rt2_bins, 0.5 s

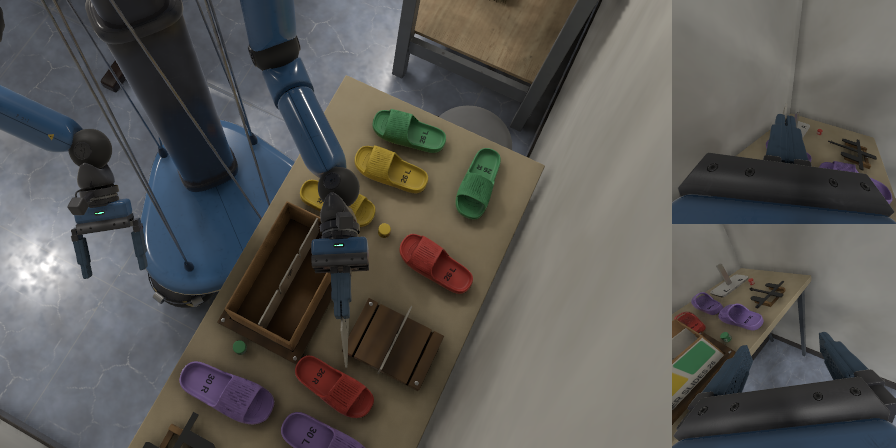R 316 -224 145, 85 -22 -47, -26 -97 0, 94. L 586 124 254, 92 -39 1, -38 -92 -10, 2. Base. Camera 779 24 1367, -29 13 -95, 41 91 0

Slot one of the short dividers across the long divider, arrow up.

0 128 128 128 128 128 128 0 107 113 141 94 121 188 255 128 128 128
